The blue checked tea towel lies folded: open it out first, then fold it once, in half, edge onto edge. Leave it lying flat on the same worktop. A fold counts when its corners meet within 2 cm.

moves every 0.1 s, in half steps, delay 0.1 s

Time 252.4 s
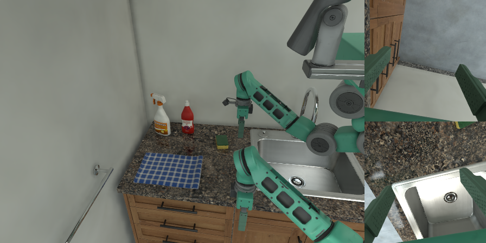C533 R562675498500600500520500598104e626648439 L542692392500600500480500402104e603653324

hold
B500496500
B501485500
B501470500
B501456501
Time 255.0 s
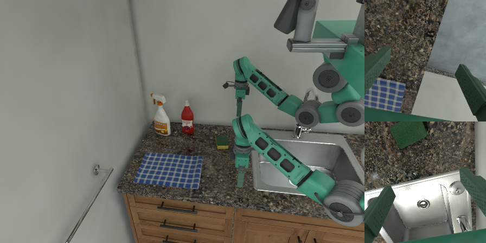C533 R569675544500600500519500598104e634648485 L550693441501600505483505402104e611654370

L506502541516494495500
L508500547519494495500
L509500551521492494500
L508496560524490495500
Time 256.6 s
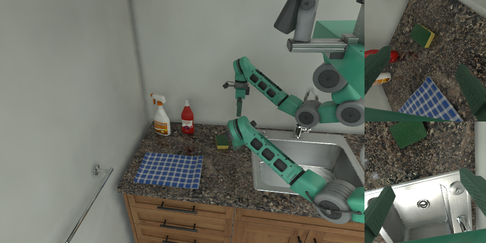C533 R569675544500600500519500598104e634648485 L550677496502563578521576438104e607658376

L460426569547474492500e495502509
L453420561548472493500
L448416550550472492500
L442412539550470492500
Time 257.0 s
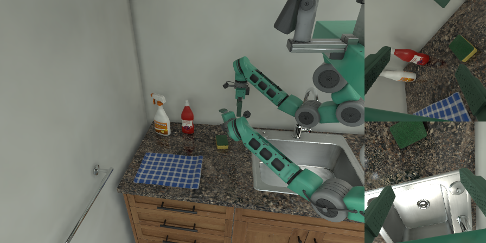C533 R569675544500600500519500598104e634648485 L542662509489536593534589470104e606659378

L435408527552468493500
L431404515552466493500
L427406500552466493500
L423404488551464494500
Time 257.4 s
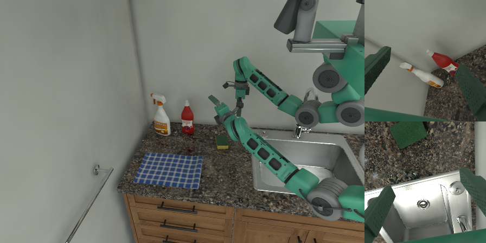C533 R569675544500600500519500598104e634648485 L529644514470503595542590510104e604660381

L421412472550462492500
L421416460551460491500
L420426445550460489500
Re500498500 L422434434550458489500e491504514
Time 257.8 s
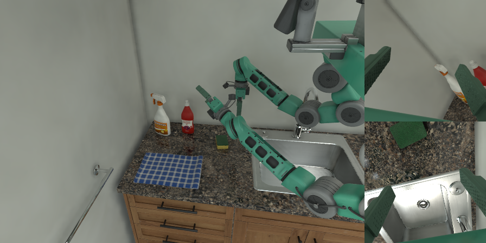C533 R569675544500600500519500598104e634648485 L515628510449478583539580546104e603661383

L425446422550458487500
L430462415549458485500
L434472407546456485500
L441486404545456483500
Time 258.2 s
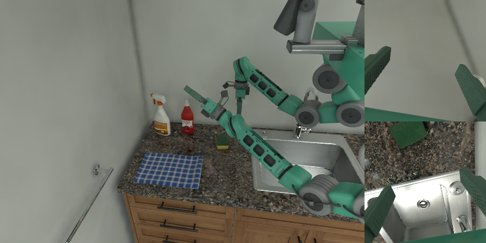C533 R569675544500600500519500598104e634648485 L498616493424458550525551582104e601661387

L448502399545456480500
L456514400544458479500
L465528401543458477500
L473540402542458476500
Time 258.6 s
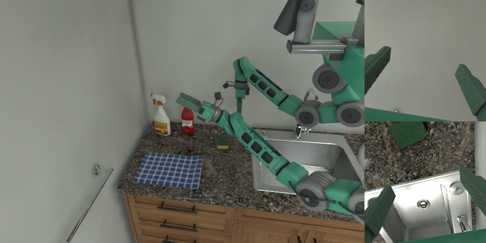C533 R569675544500600500519500598104e634648485 L488617473409460512504522598104e599660390

L479554407543460474500
L486566413546464472500
L490580422550466469500
L492594433559468465500
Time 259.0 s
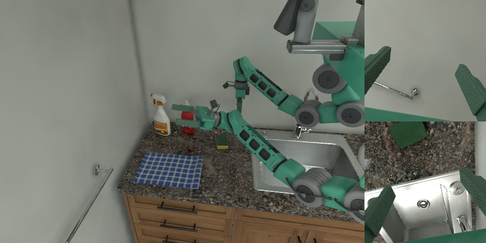C533 R569675544500600500519500598104e634648485 L484628455405478478480492598104e598659392

L491614449574468461500
L492632470592470459500
L495634494601470461500
L501622514602468465500
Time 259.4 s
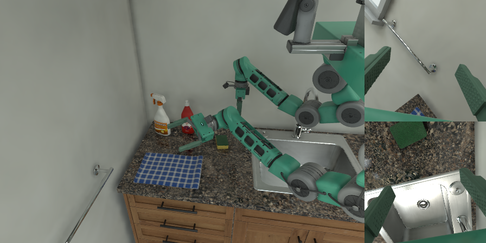C533 R569675544500600500519500598104e634648485 L483648446410515460457458580104e594657396

L506598531592468469500
L510582540584466471500
L514564545576466472500
L517550545569464472500
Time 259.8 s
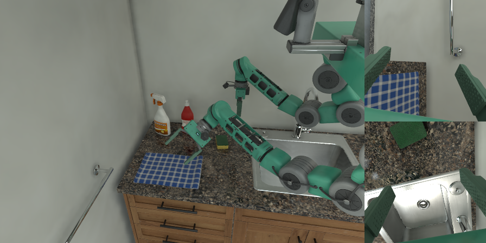C533 R569675544500600500519500598104e634648485 L484671452429563467430433523104e586652402

L523540546564464471500
L525530546558464473500
L525520546552466473500e478478504
L526512543545468473500e480476503
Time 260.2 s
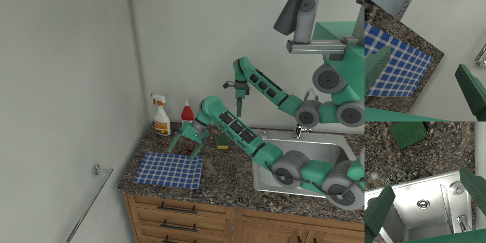C533 R569675544500600500519500598104e634648485 L488678460447583482419445481104e582650403

L525508539541468474500e481478505
L525504536535470476500e482484503
L524498535530474477500e484484502
L522494531526476478500e487484503
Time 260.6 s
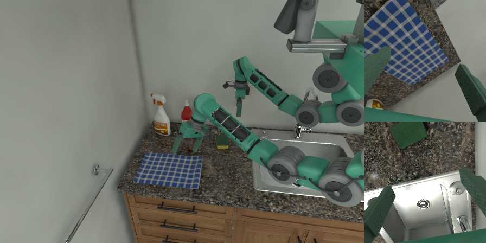C533 R569675544500600500519500598104e634647485 L494680469467595500420472447104e578644404

L521492527521478479500
L520492523518482481500
L515492519515486486500
L511494514511488489500
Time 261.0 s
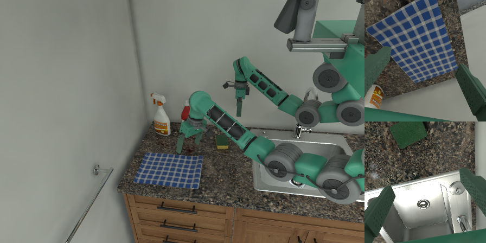C533 R569675544500600500519500598104e634647485 L498678475480597510426492433104e575642405

L509494511508490491500
L506496508505494494500
hold
L500500500502500499500
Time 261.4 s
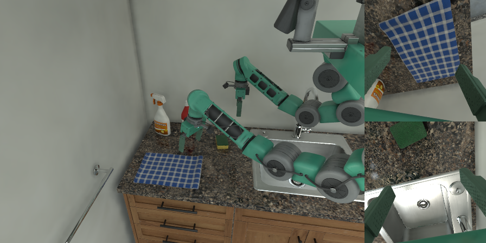C533 R569675544500600500519500598104e634647485 L499677477485598514430499429104e574642405

hold
hold
hold
R493498500500494500460 L501502502
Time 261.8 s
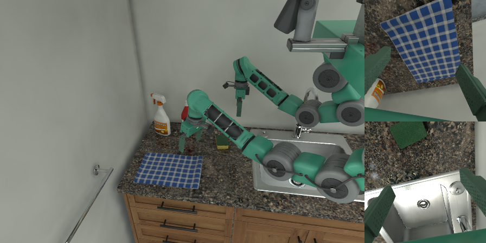C533 R569675544500600500519500598104e634647485 L499677477485598515430500429104e574642405

R484498499500486500460 L500504503
R473496498500476500460 L495506504
R466496498500470500500 L494506505
R463494498500466500500e478498514 L491508504
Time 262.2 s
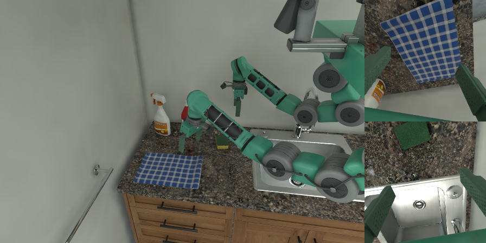C533 R564674544500600500505500600102e631646487 L499679477485598515430500429104e574642405

R460494498500464500460e475500517 L492508506e494492505
R459494496500462500464 L492510506e494492505
R458494497500462500500 L492508506e495492504
R460496498500464500500 L494510505e495496504
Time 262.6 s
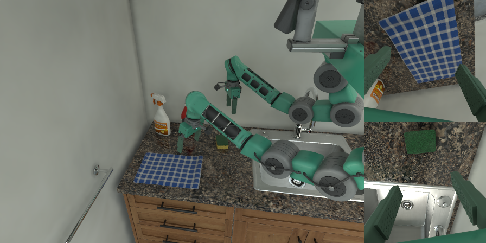C533 R556673543500600500479500598068e626645490 L497680479485598514430500429104e573640406

R462494499501464502500 L494508505
R459494499501464502500 L491508504
R460494498500464500500 L494510505
R460494498500464500500 L492508506
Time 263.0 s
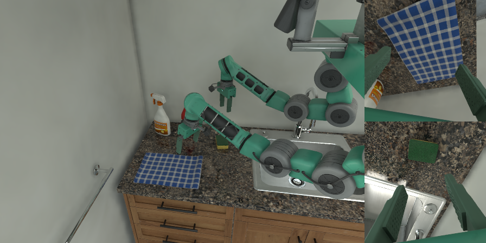C533 R548672543500600500455500589058e621642492 L496682480485598514430500429104e572639407

R459494499500464500500 L492508506
R459496499500464500500 L494508505
R460494498498462501500 L494508505
R462494496500464503500 L492508506
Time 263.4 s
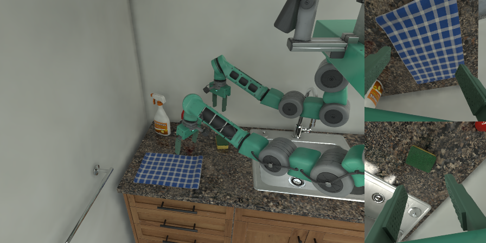C533 R541671543501600500436500577058e616640494 L494684481485598515430500429104e571639407

R460494498501464502500 L492510506
R460494498500464500500 L492510506
R462494499500464500500 L493510508
R472496499500464500500 L491510517
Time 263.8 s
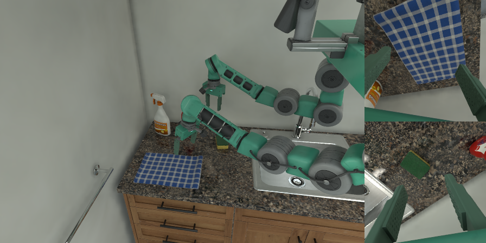C533 R532670542500600500417500556058e609637497 L493686482485598515430500429104e570637408

R482498499500466500500 L489512526
R490498500501472502500 L489512529
R497500500501480502500 L491508524
R502500499500490500500 L495504514
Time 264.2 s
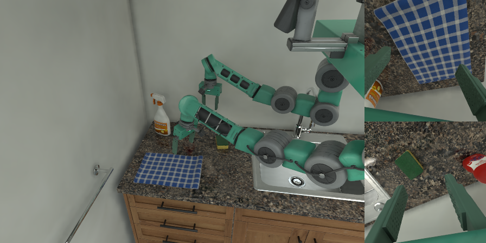C533 R530670542500600500407500538058e608636497 L490688487485598514430500429104e567632412

R500500500
hold
hold
hold
R500502500e500506500 L499504498e500502500
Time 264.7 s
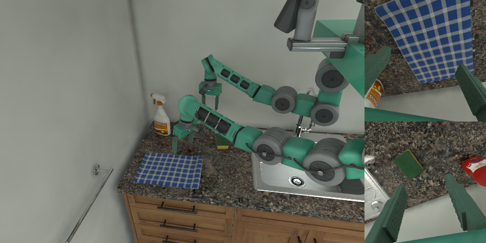C533 R530670542500600500407500537058e608635497 L490688488485598515430500429104e567632412

R500512500e500516500 L499514498e498512501
R500528500e502528499 L500528500e500524500
R502544499e502538499 L500542500e500534500
R502546499e502542499 L500544500e500538500
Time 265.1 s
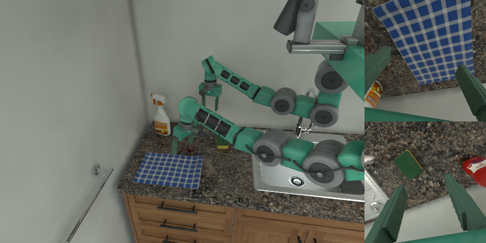C533 R529674542500600500407500537058e608640497 L490692488485598515430500429104e567636412

R500542500e502540499 L502542499e500540500
R498536501e500538500 L500536500e500538500
R500538500e500538500 L500538500e500536500
R500534500e500536500 L500534500e498536501
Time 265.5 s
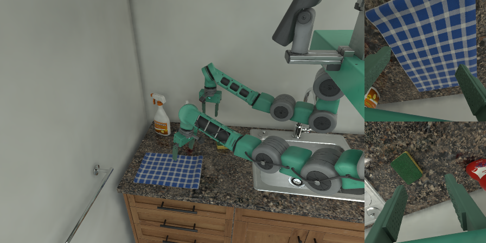C533 R530682542500600500407500537058e608648497 L490700488485598515430500429104e567643412

R500538500e502538499 L500538500e498538501
R500536500e500536500 L500536500e498538501
R500538500e500538500 L500538500e500538500
R500538500e500538500 L500538500e500538500
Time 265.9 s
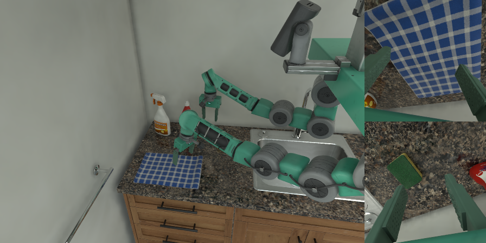C533 R530690542500600500407500537058e608656497 L490708488485598515430500429104e567651412

R500538500e500538500 L500538500e498538501
R500538500e500538500 L500538500e500538500
R500536500e500536500 L500536500e500536500
R500534500e500534500 L500534500e500534500
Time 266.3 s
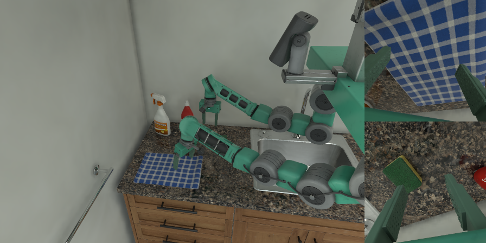C533 R530697542500600500407500537058e608664497 L490716488485598515430500429104e567659412

R500530500e500532500 L500530500e498534501
R500520500e500526500 L500520500e500532503
hold
hold
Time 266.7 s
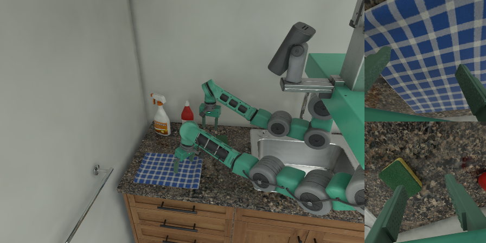C533 R530703542500600500407500537058e608669497 L490721488485598515430500429104e567665412

hold
hold
hold
hold
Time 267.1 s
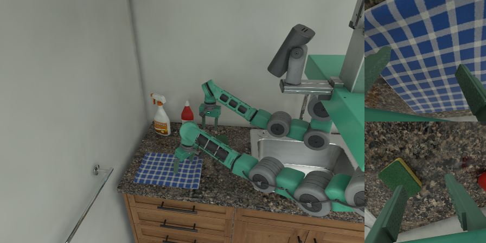C533 R530702542500600500407500537058e608668497 L490721488485598515430500429104e567664412

L500502500
L500506500
L500508500
L500508500
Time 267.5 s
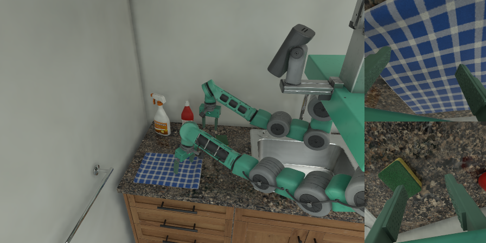C533 R530703542500600500407500537058e608668497 L490722488485598515430500429104e567665412

L500506500
L500508500
L500508500
L500508500
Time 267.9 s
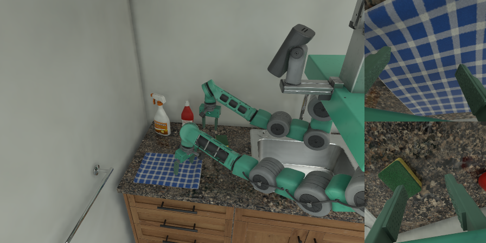C533 R530703542500600500407500537058e608668497 L490723488485598515430500429104e567665412

L500506500
L500508500
L500508500
L500508500
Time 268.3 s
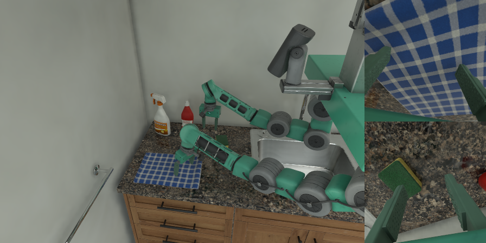C533 R530703542500600500407500537058e608668497 L490725488485598515430500429104e567665412

L500508500
L500508500
L500508500
L500506500
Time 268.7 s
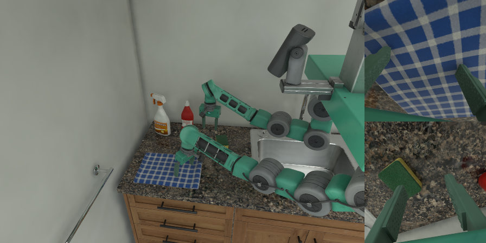C533 R530703542500600500407500537058e608668497 L490726488485598515430500429104e567666412

L500508500
L500508500
L500508500
L500500500
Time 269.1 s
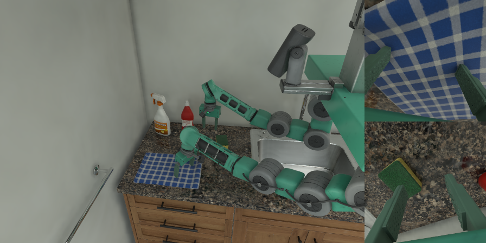C533 R530703542500600500407500537058e608668497 L490728488485598515430500429104e567666412

hold
hold
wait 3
R500502500500498500500 L500502500
R500504500500496500500 L502502499
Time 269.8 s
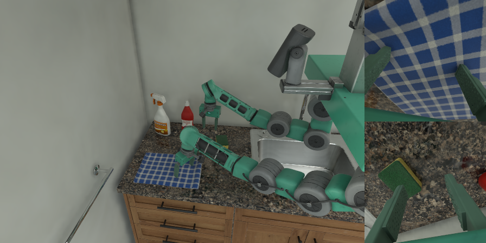C533 R530703542500600500407500536058e608668497 L490727488485598515430500429104e567666412

R500506500500490500500 L506504495
R500506500500484500500 L517506489
R502504499500476500500 L534506479
R502502499500472500500 L553504467
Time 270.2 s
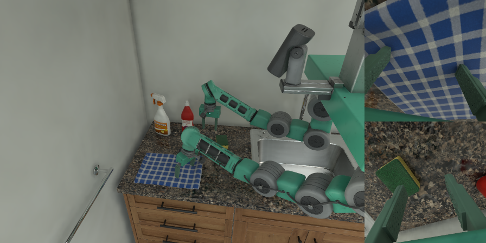C533 R529703542500600500404500526058e608668497 L493727486485598515430500429104e570671410

R502500499500466500500 L567506459
R502500499500464500500 L574506456
R502500499500464500500 L574504456
R502502499500464500500 L576504454
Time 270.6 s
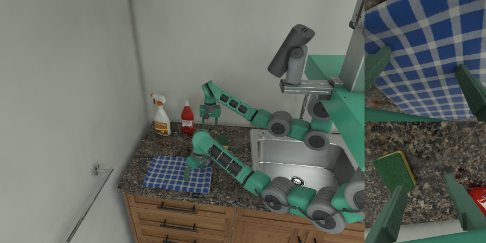C533 R530704542500600500400500502058e608667497 L506727478484598515430500429104e581684401

R500500500500464500500e498502501 L575506453
R500500500500464500500 L575506453
R500500500500464500500 L576504454
R502500499500464500500 L577506453
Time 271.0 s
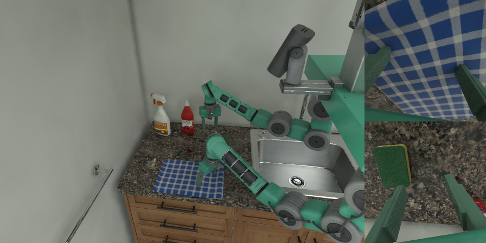C533 R529704542500600500402500480058e608667497 L519727470484598515430500429104e589691394

R502500499500466500500 L576506454
R500500500500464500500e500504500 L576504454
R500500500500464500500 L576504454
R500500500500464500500 L573504454
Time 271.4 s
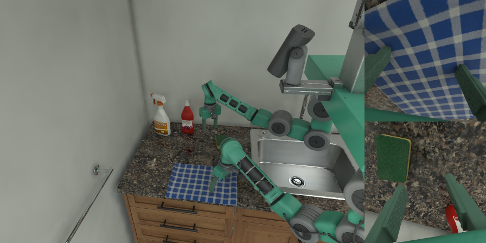C533 R530704542500600500410500456058e608667497 L534727461484598515430500429104e600697384

R500500500500466500500 L570504456
R500500500500468500500 L564506461
R502500499500476500500e498512501 L546504472e532498463
R500500500500482500500 L531504481e522494476
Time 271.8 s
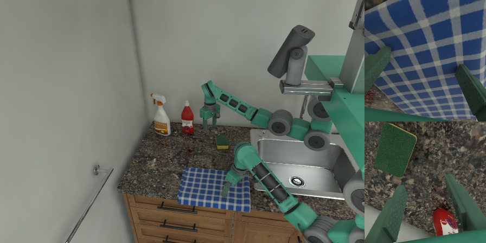C533 R530703542500600500424500435058e608667497 L547727452484598515430500429104e610701373

L517506489e511496489
Le502502499
hold
hold
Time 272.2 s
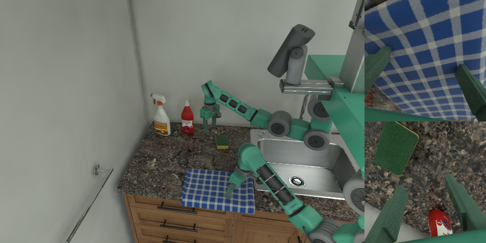C533 R529704542500600500426500433058e608668497 L549728451485598515430500429104e612700371

L502504499
hold
R502500499500498500500 L500502500499500498490
R502502499501492502500 L496494505499502498490
R502502499501484502500 L489484511499506498490
R502500499500476500500 L474478522497516500500
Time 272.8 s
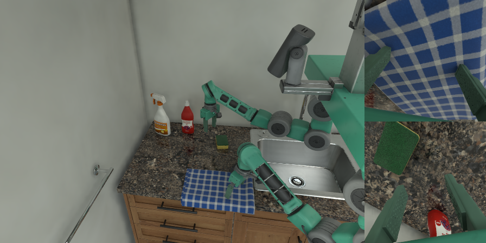C533 R530704542500600500430500429058e609668497 L548726452486598514429500430104e610700373

R500498500500470500500 L462478532494524499500
R498498501500466500500e502502499 L454484538493532498460
R500500500500466500500 L452490539492536496464
R500500500500468500500 L452494537490538497500
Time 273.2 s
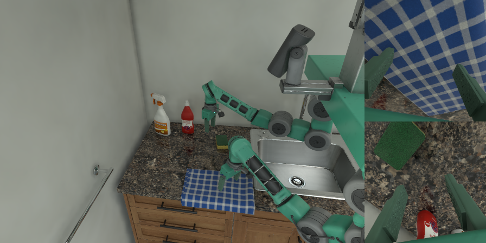C533 R530704542500600500447500415058e609668497 L540723459490599512416499446094e602695383

R500502500500466500500 L452494539492538499500
R500500500500466500500e500502500 L452492539493536498500
R500500500500466500500 L452492539493536498500
R500500500500468500500 L451492538493536498500
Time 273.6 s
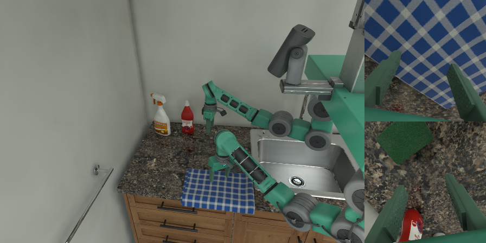C533 R530704542499600501469500405058e609667497 L530722467495600508405498470064e592687393

R500500500499468498500 L452494537492536499500
R500500500499466498500e500500500 L451494538492536499500
R500500500500466500500 L451494538492538499500
R500500500500468500500 L451494538493536498500
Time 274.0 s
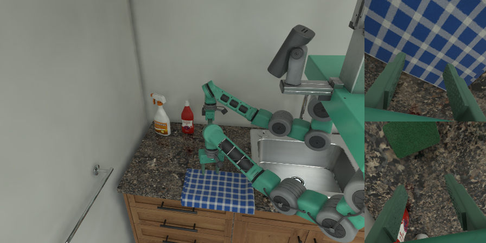C533 R530704542500600500489500401058e609667497 L521721473498600503400498492059e585680401

R500498500500468500500 L452498537493534498500
R500500500500470500500 L452512537496528498500
R500500500500474500500 L456520534497522500500
R502502499500480500500 L467524526500516500500
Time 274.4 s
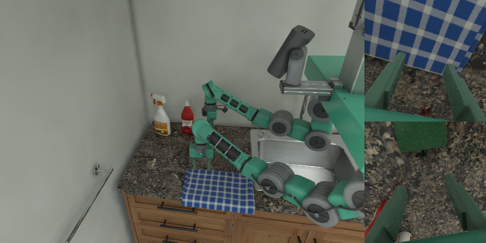C533 R530704542500600500513500401058e609666496 L511722481500600499401501516059e574667412

R500500500500488500500 L476518518501510502500
hold
L497504502
hold
